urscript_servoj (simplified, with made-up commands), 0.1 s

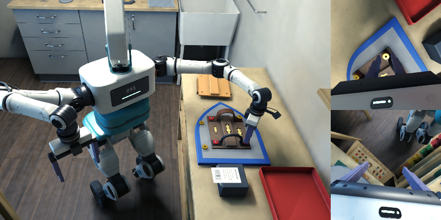R joints -8 123 27 109 -54 93 -149, 359 -359 1004, 0 0 -100, 0 100 0, 128. L joints 97 45 -89 62 -88 98 40, 571 383 876, 0 0 -100, 39 -92 0, 39. Torso joints 238. Base. Camera 1015 -493 1829, -58 47 -66, 61 79 2
right: servoj([-0.1479, 2.1429, 0.4713, 1.9025, -0.9433, 1.6287, -2.6092])
right: rq_move(0)
left: servoj([1.6973, 0.7911, -1.5506, 1.0751, -1.5444, 1.7103, 0.6915])
left: rq_move(177)
set_torso([0.238])
set_base([0.000, 0.000, 0.0000])

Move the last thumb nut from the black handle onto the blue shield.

left: servoj([1.6864, 0.7940, -1.5519, 1.0800, -1.5465, 1.6988, 0.6932])
set_base([0.000, 0.000, -0.0002])
